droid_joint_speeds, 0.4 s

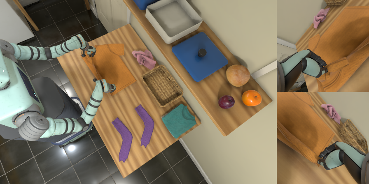R joints 32 13 -12 106 63 -136 76, 480 -159 63, -28 0 -96, 96 0 -28, 0, tips 13 36 103, 19 46 105, 3 45 104. L joints 38 14 -13 103 69 -141 81, 494 150 85, -29 1 -96, -96 0 29, 0, tips 11 -35 103, 17 -45 105, 3 -45 104. Torso joints 255. Base. Camera 378 -543 1221, 23 22 -95, 85 -53 8

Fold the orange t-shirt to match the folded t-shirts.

[0.09, -0.03, 0.04, -0.26, 0.14, -0.09, 0.03, 0.99, 0.000, 0.000, 0.000, 0.000, 0.000, 0.000, 0.000, 0.000, 0.000, 0.26, 0.03, -0.04, -0.66, -0.12, 0.40, -0.33, 1.00, 0.000, 0.000, 0.000, 0.000, 0.000, 0.000, 0.000, 0.000, 0.000, 0.000, 0.000, 0.000, 0.000]
